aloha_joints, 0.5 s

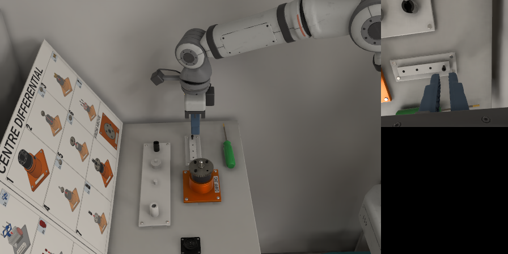R joints 19 27 89 0 64 -18, 593 -187 50, 0 0 -100, -2 -100 0, 12. Torso joints 250. Base. Camera 595 675 794, 1 -76 -65, -100 0 -2
[0.337, 0.469, 1.551, 0.000, 1.119, -0.322, 0.10, 0.250, 0.000, 0.000, 0.000]

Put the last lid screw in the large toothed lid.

[0.337, 0.486, 1.576, 0.000, 1.076, -0.321, 0.10, 0.250, 0.000, 0.000, 0.000]
